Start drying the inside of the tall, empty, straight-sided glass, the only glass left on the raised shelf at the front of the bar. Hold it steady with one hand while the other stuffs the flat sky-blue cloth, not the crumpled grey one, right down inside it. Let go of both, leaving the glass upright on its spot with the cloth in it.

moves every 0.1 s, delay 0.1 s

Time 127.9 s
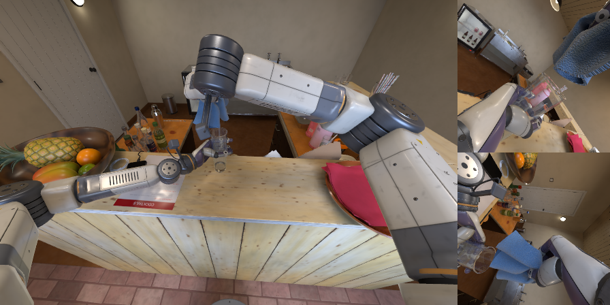C542 R488549359532557575408500540000t513537624i516556625m507545562r490543556l478542551e573543313 L501595356600507503503500400027t516468622i521405627m504446624r488427622l472424609e385580289 E502542

R501500500504500498500
R503501500508500496500
R504502500511500495500
R504502500511500495500
R503502500511500495500 Ll501500500
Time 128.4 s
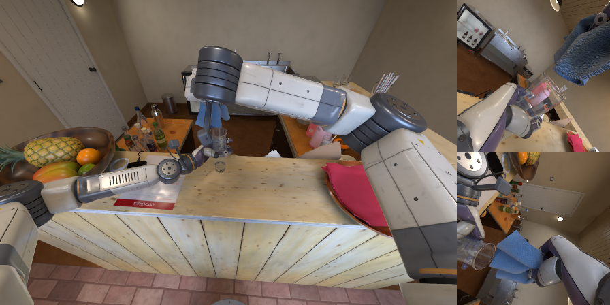C542 R489549360535549580408500540000t513537624i516556625m507545562r490543556l478542551e574543313 L501595356600507503503500400027t516468622i521405627m504446624r488427622l472424609e385580289 E502542

R503502500511500495500
R503502501512500495500
R503502501511500496500
R502501501507500497500
R501501500
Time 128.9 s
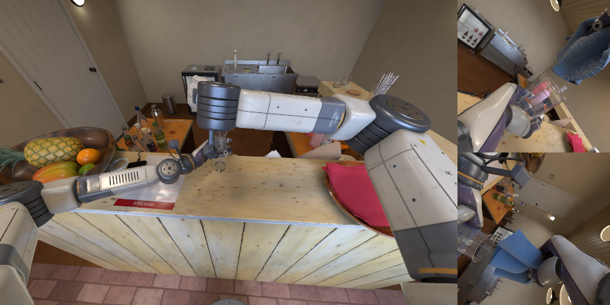C542 R491549360538530588408500540000t513537624i516556625m507545562r490543556l478542551e576543313 L501595356600507503503500400027t515468622i521405627m504446624r488427622l473423609e385580289 E502542

hold
hold
hold
hold
R503504500
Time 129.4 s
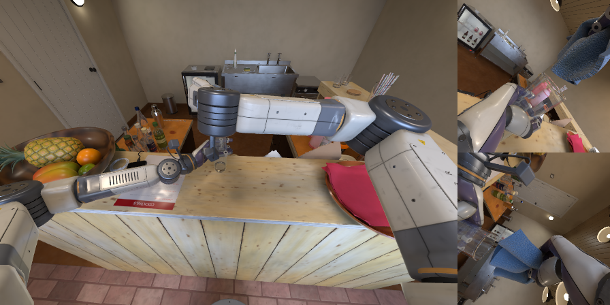C542 R491549360538528588408500540000t513537624i516556625m507545562r490543556l478542551e576543313 L501595356600507503503500400027t515468622i521405627m504446624r488427622l473423609e385580289 E502542

R505508500
R505511501
R502511501e503504500 Li500503500l499501500
R500510501e501502500
R499507500
